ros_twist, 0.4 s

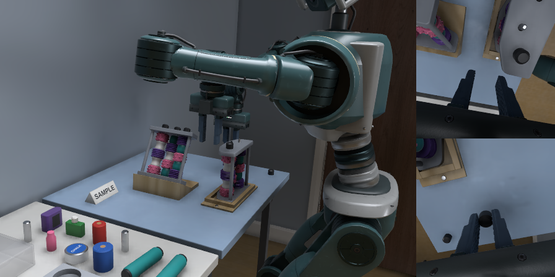R 345 -187 99, 0 0 -100, 100 -7 0, 20. L 329 57 192, 1 0 -100, -100 8 -1, 33. Base. Camera -58 1092 510, 34 -90 -28, -93 -36 4

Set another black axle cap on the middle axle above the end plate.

right_twist: {linear: {x: -0.022, y: 0.188, z: 0.152}, angular: {x: 0.00, y: 0.00, z: 0.00}}
right_gripper: {position: 0.008}
left_twist: {linear: {x: 0.157, y: 0.153, z: -0.067}, angular: {x: 0.00, y: 0.00, z: 0.00}}
left_gripper: {position: 0.060}
cmd_vel: {linear: {x: 0.000, y: 0.000}, angular: {z: 0.000}}
